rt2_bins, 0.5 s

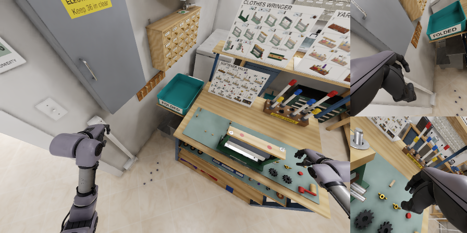R 413 -713 154, -3 -7 -100, 89 -46 0, 30, tips 15 24 124, 22 69 125, 5 69 125, -11 40 66, -27 38 59. L 487 357 290, 4 3 -100, -99 -14 -4, 17, tips 16 -24 108, 23 -69 110, 5 -44 74, -11 -40 66, -27 -38 60. Base. Head 0 55. Camera 232 0 852, 57 0 -82, 0 -100 0

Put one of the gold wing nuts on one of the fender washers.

0 111 97 80 139 117 119 176 128 128 128 128 128 128 128 128 128 128 128 128 128 128 128 128 128 128 128 128 128 208 128 128 128 128 128 128 128 128 128 128 128 128 128 128 128 128 128 128 128 128
